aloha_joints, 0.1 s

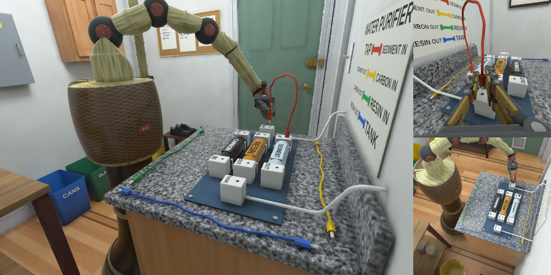R joints -56 70 29 44 -69 96 -35, 590 363 121, 57 -81 -13, -82 -57 1, 14. Torso joints 450. Base. Camera 955 -459 357, -62 70 -36, 76 64 -6
[-0.971, 1.223, 0.506, 0.770, -1.204, 1.678, -0.604, 0.10, 0.450, 0.000, 0.000, 0.000]

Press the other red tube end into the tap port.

[-0.971, 1.224, 0.505, 0.769, -1.205, 1.678, -0.605, 0.00, 0.450, 0.000, 0.000, 0.000]
